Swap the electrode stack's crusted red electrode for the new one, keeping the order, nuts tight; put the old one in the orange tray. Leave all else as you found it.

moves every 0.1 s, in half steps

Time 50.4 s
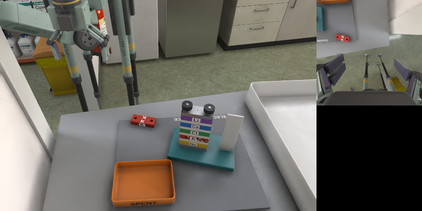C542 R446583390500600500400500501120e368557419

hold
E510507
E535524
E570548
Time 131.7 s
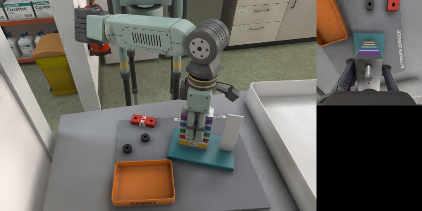C542 R523615354500600500524500597035e452568408

hold
hold
hold
hold
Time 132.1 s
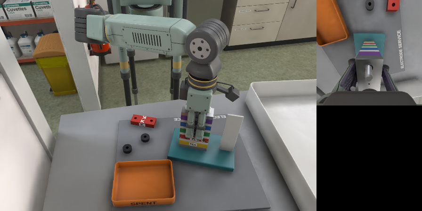C542 R523615354500600500524500597032e452568408

hold
hold
hold
R500484500
R500464500
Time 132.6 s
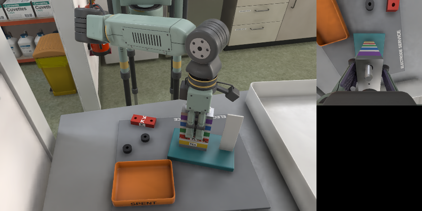C542 R522614354500600500524500597031e452567408

R500442500
R500428502
R500422500
R500424500
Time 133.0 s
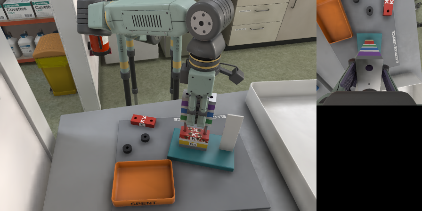C542 R522601354500600500524500597031e455562410

R500426500
R500432502
R503446508
R506466519
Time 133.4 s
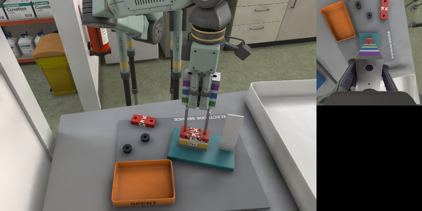C542 R523587355500600500524500597031e459557412

R509486539
R513494560e475508505
R517500575e471512504
R520508581
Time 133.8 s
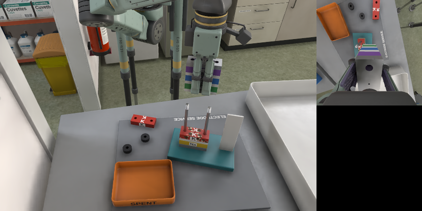C542 R525585366500600499524501597031e455557413

R517524571
R513542554
R508566531
R504584517
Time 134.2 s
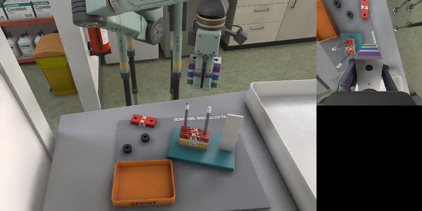C542 R528594377500600499524501597031e450558414

R501596506
R500598500
R500592500
R500584502
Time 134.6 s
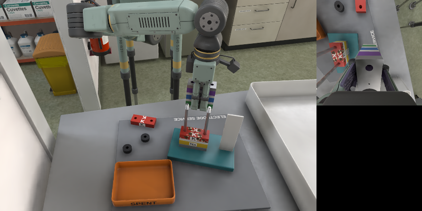C542 R528614378500600500524500597031e446567412

R500564502
R500542500
R500518500
hold
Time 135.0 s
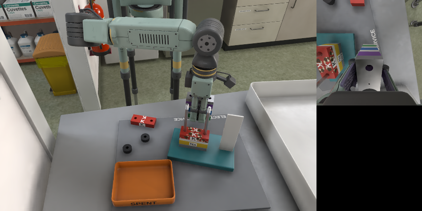C542 R528624378500600500524500597031e444571411

hold
hold
hold
R500510500
R500520500
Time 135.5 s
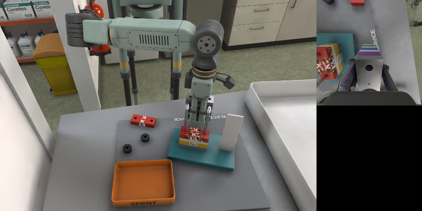C542 R528625378500600500524500597031e444571410

R500528500
R500530500
R500528500
R500520500
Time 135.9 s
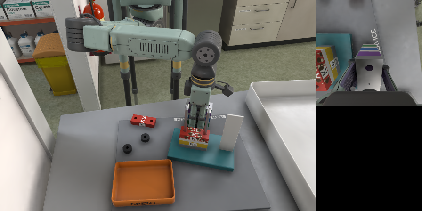C542 R528631378500600500524500597031e444574410

R500512500
R500506500
hold
hold
hold
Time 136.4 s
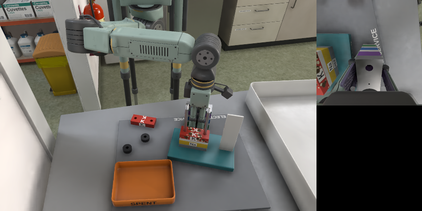C542 R528633378500600500524500597031e444575409

R500500500500500500513
hold
hold
hold
